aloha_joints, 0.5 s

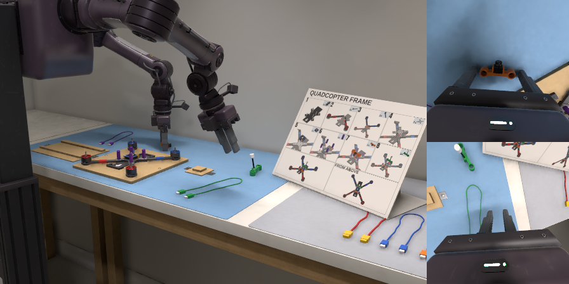R joints 94 104 -119 126 -56 -35 -76, 339 -453 131, 29 -25 -92, -4 -97 25, 22. L joints 78 8 -114 66 -61 -2 -66, 504 41 15, 1 1 -100, -59 -81 -1, 95. Torso joints 871. Base. Camera -601 -1292 494, 69 67 -26, 69 -72 -1
[1.354, 0.146, -1.991, 1.154, -1.072, -0.034, -1.156, 0.87, 1.643, 1.818, -2.079, 2.204, -0.980, -0.603, -1.331, 0.20, 0.871, 0.000, 0.000, 0.000]

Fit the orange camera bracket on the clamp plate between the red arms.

[1.355, 0.143, -1.991, 1.149, -1.076, -0.030, -1.157, 0.62, 1.643, 1.818, -2.079, 2.204, -0.980, -0.603, -1.331, 0.20, 0.871, 0.000, 0.000, 0.000]
